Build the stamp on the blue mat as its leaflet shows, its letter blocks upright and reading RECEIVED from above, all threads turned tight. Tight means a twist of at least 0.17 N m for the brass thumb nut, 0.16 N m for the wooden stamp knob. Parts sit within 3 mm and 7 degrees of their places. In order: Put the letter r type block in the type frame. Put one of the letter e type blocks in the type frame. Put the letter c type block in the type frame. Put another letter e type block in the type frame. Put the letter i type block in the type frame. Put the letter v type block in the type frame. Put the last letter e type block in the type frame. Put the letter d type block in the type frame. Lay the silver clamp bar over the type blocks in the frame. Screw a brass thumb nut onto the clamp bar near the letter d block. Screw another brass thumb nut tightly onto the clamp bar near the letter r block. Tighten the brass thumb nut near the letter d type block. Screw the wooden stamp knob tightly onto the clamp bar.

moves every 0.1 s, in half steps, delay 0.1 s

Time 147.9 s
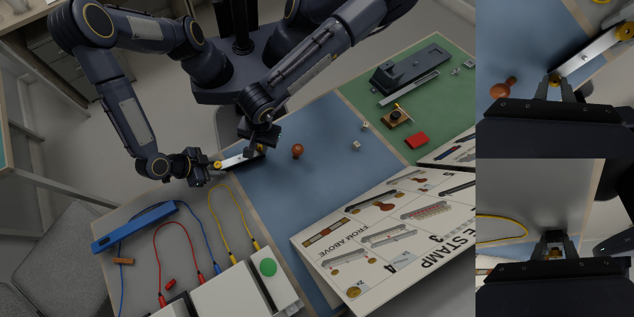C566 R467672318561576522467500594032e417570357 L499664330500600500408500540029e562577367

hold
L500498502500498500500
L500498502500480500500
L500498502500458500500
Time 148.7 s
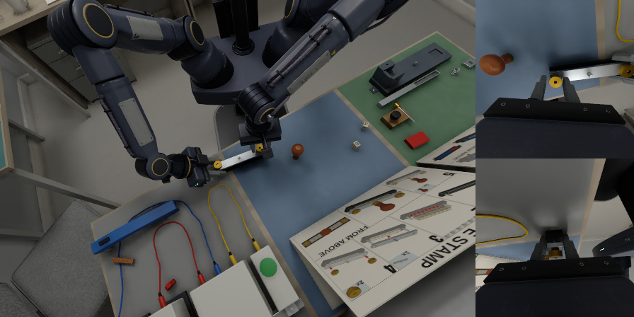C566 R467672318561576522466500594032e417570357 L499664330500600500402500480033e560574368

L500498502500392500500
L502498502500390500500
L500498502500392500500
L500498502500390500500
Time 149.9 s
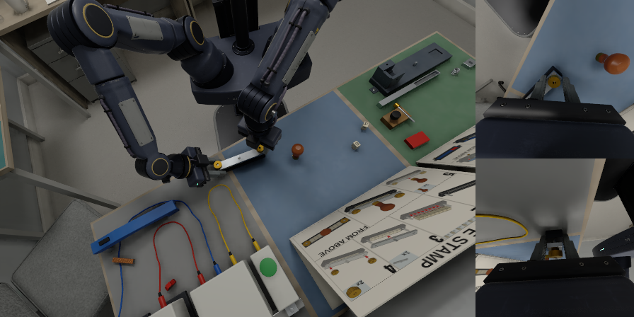C566 R467672318561576522466500594032e417570357 L499664330500600500590500456033e542561379

L500498502500392500500
L500498502500390500500
L500498502500390500500
L500498502500390500500e473496512
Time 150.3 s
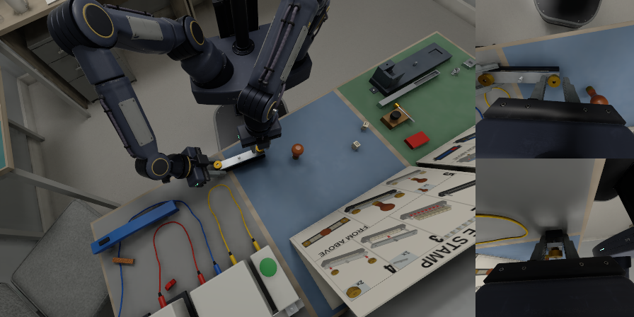C566 R467672318561576522466500594032e417570357 L499664330500600500593500536033e534559382

L502500502500392500500
L502500502500392500500
L500498502500392500500
L500498502500392500500
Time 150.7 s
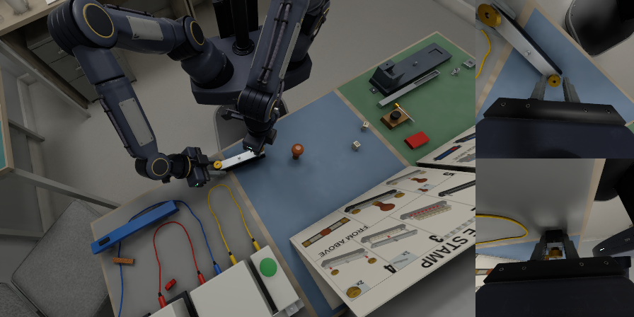C566 R467672318561576522466500594032e417570357 L499664330500600500538500593033e528558385

L502498502500390500500
L502498502500390500500
L502500504500390500500
L500500504498392498500
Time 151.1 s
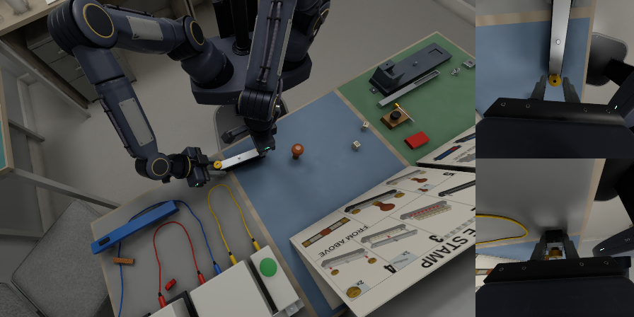C566 R467672318561576522466500594032e417570357 L499664329500600501457499590033e519558389

L500498502500410498500
L500498502500432500500
L502500502500462500500e478506505
L502500502500486500500
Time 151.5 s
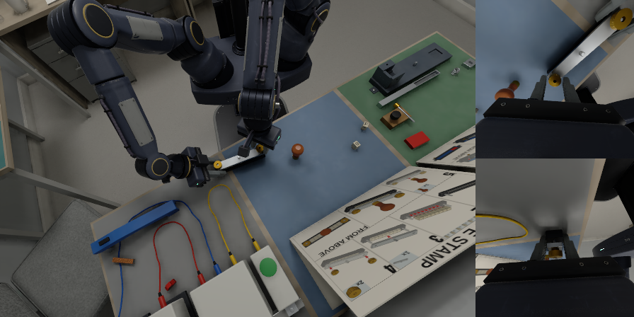C566 R467672318561576522466500594032e417570357 L498664330500600500413500549033e511559392

hold
L502498502
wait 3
L502498502
hold
hold
L502498504498500500478
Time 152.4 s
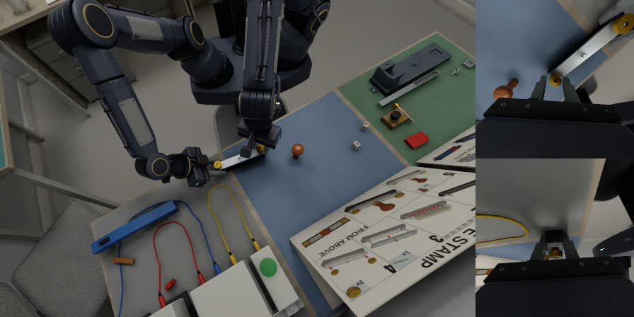C566 R467672318561576522466500594032e417570357 L499664330500600500412500547033e510559392

hold
hold
hold
hold
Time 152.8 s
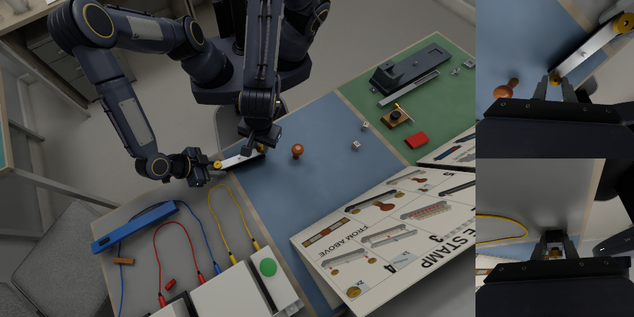C566 R467672318561576522467500594032e417570357 L499664330500600500412500547024e510559393

L502500500
hold
L502500500500500500500
L502500500500502500500
L502500500500518500500
L502500500500540500500
